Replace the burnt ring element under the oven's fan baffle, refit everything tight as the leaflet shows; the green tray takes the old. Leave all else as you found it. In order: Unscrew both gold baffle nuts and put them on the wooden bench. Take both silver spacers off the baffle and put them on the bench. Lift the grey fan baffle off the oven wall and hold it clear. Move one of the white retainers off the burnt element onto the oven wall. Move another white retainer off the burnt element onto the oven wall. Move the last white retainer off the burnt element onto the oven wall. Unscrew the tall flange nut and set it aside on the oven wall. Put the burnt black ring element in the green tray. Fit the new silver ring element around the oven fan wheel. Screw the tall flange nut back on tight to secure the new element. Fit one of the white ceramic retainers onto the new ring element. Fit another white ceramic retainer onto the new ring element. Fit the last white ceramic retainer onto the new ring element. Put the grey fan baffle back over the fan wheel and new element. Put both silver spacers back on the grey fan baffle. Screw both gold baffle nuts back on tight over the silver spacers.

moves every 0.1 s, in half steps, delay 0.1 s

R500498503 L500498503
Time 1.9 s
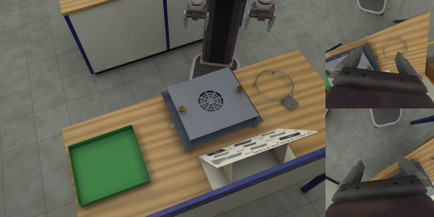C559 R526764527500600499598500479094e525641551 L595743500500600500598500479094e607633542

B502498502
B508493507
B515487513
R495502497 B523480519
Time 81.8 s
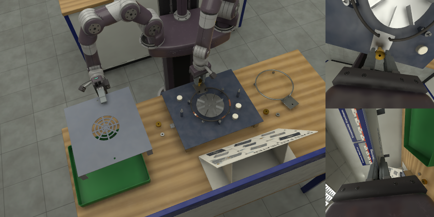C559 R416763415533494406502600494008e412700478 L527793462500600500416500446027e541673488

L504498502499384498500
L504498502499384498500
L504498502500384500500
L503498503500382500500
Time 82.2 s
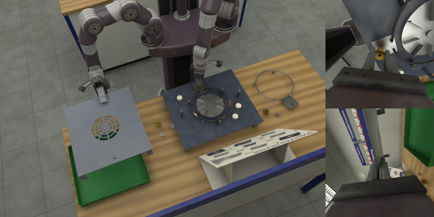C559 R416763415533494406502600494008e412700478 L527793461500600500500500400027e541673488

L503498503500382500500
L503498503500384500500
L503498503500384500500
L504498505500386500500
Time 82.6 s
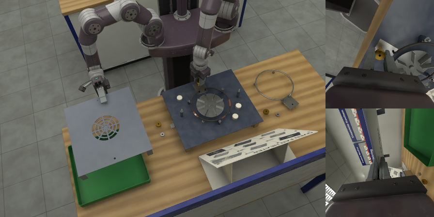C559 R416763415533494406502600494008e412700478 L527793461500600500578500438027e541673488

L504498505500384500500
L504498505500384500500
L503498503502384499500
L503498503502384499500
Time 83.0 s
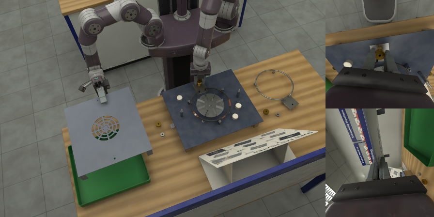C559 R416763415533494406502600494008e412700478 L527793461500600500598500521027e541673488

L501498504499382498500
L501498504499382498500
L501498504500384500500
L501498504500386500500
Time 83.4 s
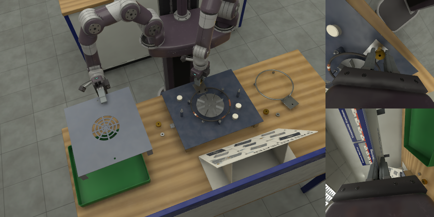C559 R416763415533494406502600494008e412700478 L527793461500600500554500584027e541673488

L501498504500386500500
L501498504500384500500
L501498502500382500500
L501498502500392500500
